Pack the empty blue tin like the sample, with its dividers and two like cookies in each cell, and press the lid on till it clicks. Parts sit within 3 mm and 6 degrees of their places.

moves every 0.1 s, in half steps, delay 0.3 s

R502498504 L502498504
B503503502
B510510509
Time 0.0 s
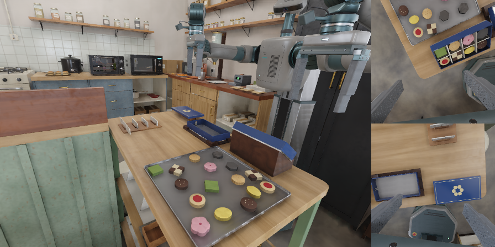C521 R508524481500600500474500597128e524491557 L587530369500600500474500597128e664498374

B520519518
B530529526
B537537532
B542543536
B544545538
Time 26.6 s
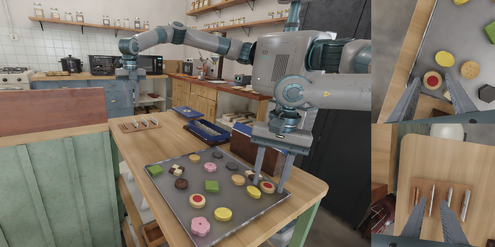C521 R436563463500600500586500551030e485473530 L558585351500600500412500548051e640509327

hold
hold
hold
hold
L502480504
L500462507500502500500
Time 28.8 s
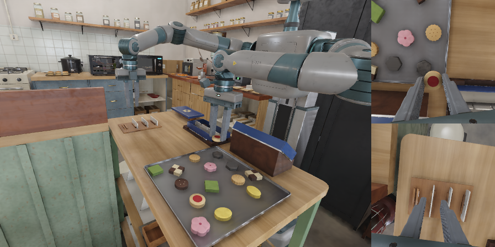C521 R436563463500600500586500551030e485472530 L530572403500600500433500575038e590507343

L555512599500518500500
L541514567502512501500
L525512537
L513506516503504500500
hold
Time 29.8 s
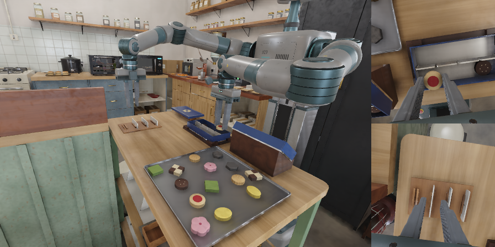C521 R436563463500600500586500551030e485472530 L540575434500600500449500586038e573512357

L503500500
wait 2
L504520498
L505542496
L506554495
L503548495
L504532498
L503516500499500502504
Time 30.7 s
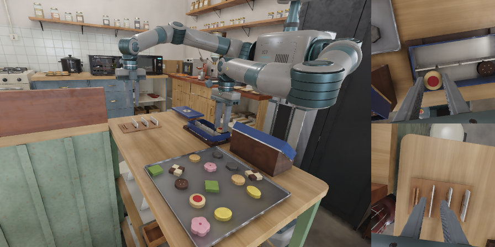C521 R436563463500600500586500551030e485472530 L540579434500600500449500586038e574514357

hold
L502500501
hold
hold
hold
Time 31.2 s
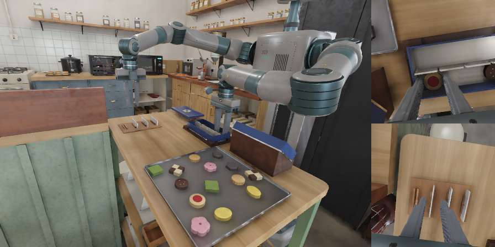C521 R436563463500600500586500551030e485472530 L540584434500600500449500586042e576518357

hold
L503480500
L499464504
L487462522
L472478547e455484540
L460500567
L455516578
L461524566
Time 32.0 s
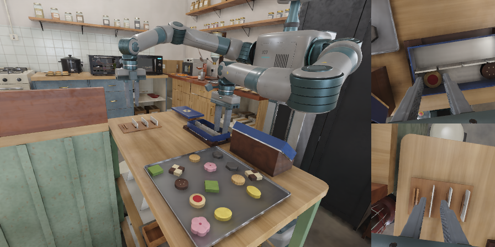C521 R436563463500600500586500551030e485472530 L540581434499600500449500586042e574516357

L473526549500500500500
L478520538
L482512536
L485504529
L494500513
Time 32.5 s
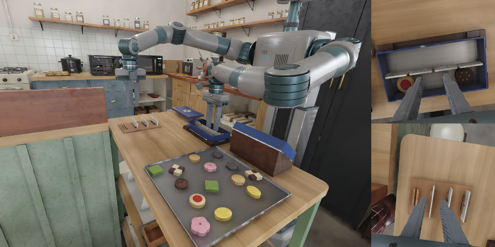C521 R435563463500600500586500551030e485472530 L532583447500600499449500586042e564518369

L515498479
L533498450
L540498440
L533498450
L521498470
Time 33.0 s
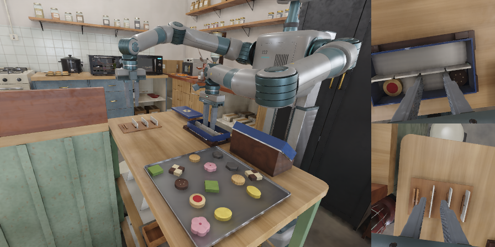C521 R435563463500600500586500551030e485472530 L530585451500600499449501586042e561519373

hold
hold
hold
hold
hold
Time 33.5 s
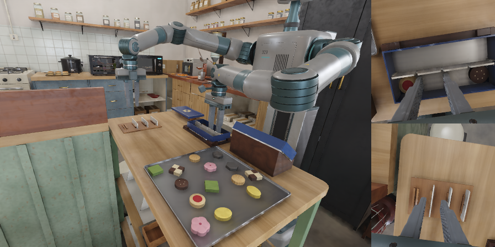C521 R436563463500600500586500551030e485472530 L535585443500600500449500586042e568519365

L503484500
L501466498
L499436494
L496414485
L486424451e518446467
L476450412500502500504e542456447
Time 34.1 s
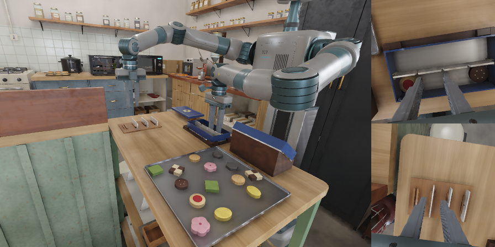C521 R436563463500600500586500551030e485472530 L535583442500600500449500586042e568518365

L468478382
L466492367
L471496360500502500500
L479496359
L491496359
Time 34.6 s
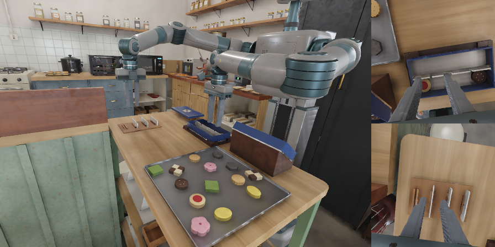C521 R435563463500600500586500551030e485472530 L531571432500600500449500586046e572509358

L504498359499502502500
L518498359
L531500361e594488446
L542498363500502500500
L550498366
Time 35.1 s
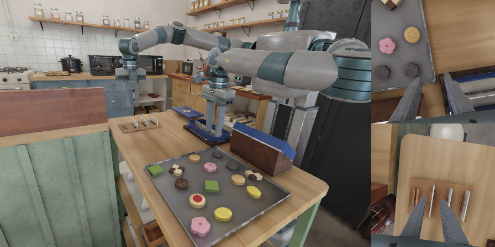C521 R436563463500600500586500551030e485472530 L527571404500600500450500587046e588507345

L554498370498504499500
L556498371
L556498371
L554500370
L553508379500502500500e583494480
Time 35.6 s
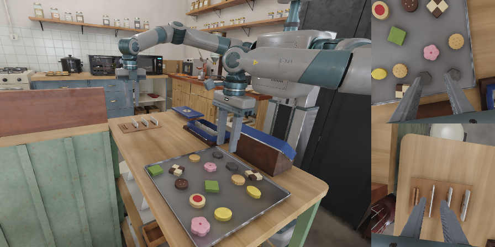C521 R436563463500600500586500551030e485472530 L533571379500600501451499587046e608505334

L547518391e569494485
L534526424e547504492
L519530455e524512497
L510524482e507512500
hold
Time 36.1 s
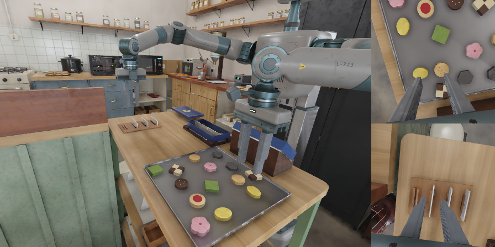C521 R436563463500600500586500551030e485473530 L544572353500600501453499588046e627504328

hold
hold
hold
hold
hold
